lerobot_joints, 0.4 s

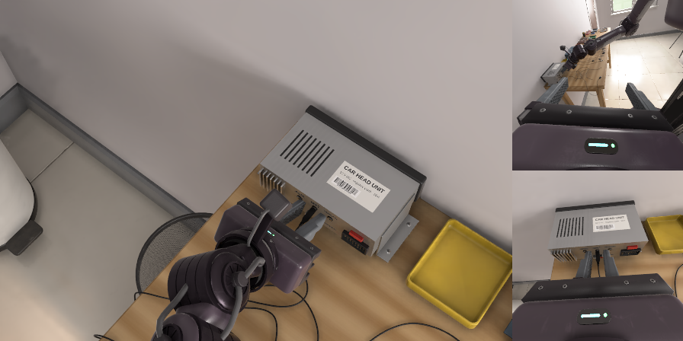R joints 16 35 -34 89 6 -44 -131, 654 -273 856, 81 -14 -57, -16 -99 0, 21. L joints 17 93 -37 124 -19 49 -141, 373 156 1069, 2 -96 -28, -97 5 -25, 110. Torso joints 760. Camera 304 -426 1661, 41 26 -87, 49 -87 -3
{"right_j1.pos": 16.0, "right_j2.pos": 35.0, "right_j3.pos": -33.9, "right_j4.pos": 88.8, "right_j5.pos": 5.7, "right_j6.pos": -44.1, "right_j7.pos": -131.4, "right_grip.pos": 19, "left_j1.pos": 16.7, "left_j2.pos": 93.3, "left_j3.pos": -37.2, "left_j4.pos": 124.0, "left_j5.pos": -19.1, "left_j6.pos": 49.4, "left_j7.pos": -140.9, "left_grip.pos": 100, "t1.pos": 759.8}

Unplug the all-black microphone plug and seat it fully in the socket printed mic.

{"right_j1.pos": 14.8, "right_j2.pos": 36.1, "right_j3.pos": -33.4, "right_j4.pos": 91.2, "right_j5.pos": 5.5, "right_j6.pos": -45.1, "right_j7.pos": -130.8, "right_grip.pos": 53, "left_j1.pos": 16.7, "left_j2.pos": 93.5, "left_j3.pos": -37.3, "left_j4.pos": 124.1, "left_j5.pos": -18.9, "left_j6.pos": 49.4, "left_j7.pos": -140.8, "left_grip.pos": 100, "t1.pos": 759.9}
